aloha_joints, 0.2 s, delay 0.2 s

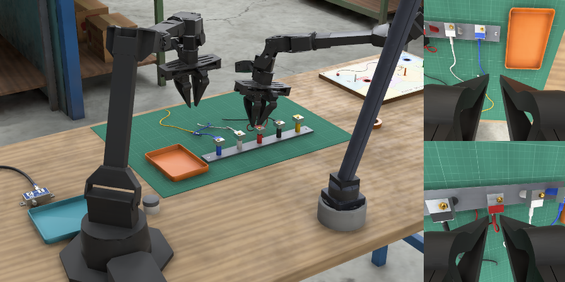R joints 51 45 55 11 72 41, 398 4 49, -4 24 -97, -12 96 24, 15. L joints 40 23 76 0 80 48, 419 167 126, 1 -1 -100, -14 99 -1, 15. Camera -1040 736 818, 82 -35 -45, -39 -92 -1
[0.700, 0.402, 1.333, 0.001, 1.398, 0.840, 0.23, 0.887, 0.782, 0.959, 0.195, 1.249, 0.708, 0.23]

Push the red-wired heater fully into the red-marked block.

[0.700, 0.401, 1.333, 0.001, 1.398, 0.840, 0.23, 0.895, 0.806, 0.916, 0.163, 1.285, 0.726, 0.23]
